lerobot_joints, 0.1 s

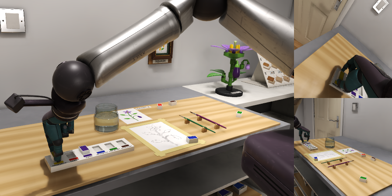R joints -42 63 54 84 81 -66 -74, 306 563 40, 4 1 -100, 93 38 4, 15, tips 15 26 124, 15 66 125, 7 45 63, -10 43 56, -22 41 51. Torso joints 697. Base. Camera -306 469 359, 94 -20 -28, -19 -98 4
{"j1.pos": -42.1, "j2.pos": 63.1, "j3.pos": 53.7, "j4.pos": 83.9, "j5.pos": 81.4, "j6.pos": -66.0, "j7.pos": -74.2, "grip.pos": 15, "thumb_x.pos": 15.3, "thumb_y.pos": 26.0, "thumb_z.pos": 124.1, "index_x.pos": 15.2, "index_y.pos": 66.4, "index_z.pos": 124.8, "middle_x.pos": 6.7, "middle_y.pos": 44.7, "middle_z.pos": 63.1, "ring_x.pos": -10.0, "ring_y.pos": 43.0, "ring_z.pos": 55.8, "little_x.pos": -21.8, "little_y.pos": 41.4, "little_z.pos": 50.8, "t1.pos": 696.9, "forward.pos": 0.0, "left.pos": 0.0, "turn_left.pos": 0.0}

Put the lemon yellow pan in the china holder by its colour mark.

{"j1.pos": -42.1, "j2.pos": 63.1, "j3.pos": 53.7, "j4.pos": 83.9, "j5.pos": 81.4, "j6.pos": -66.0, "j7.pos": -74.2, "grip.pos": 16, "thumb_x.pos": 15.4, "thumb_y.pos": 23.9, "thumb_z.pos": 124.1, "index_x.pos": 15.2, "index_y.pos": 68.5, "index_z.pos": 124.9, "middle_x.pos": 6.7, "middle_y.pos": 44.8, "middle_z.pos": 63.1, "ring_x.pos": -10.2, "ring_y.pos": 43.3, "ring_z.pos": 55.7, "little_x.pos": -21.4, "little_y.pos": 41.4, "little_z.pos": 50.7, "t1.pos": 696.9, "forward.pos": -0.2, "left.pos": -0.1, "turn_left.pos": 0.0}
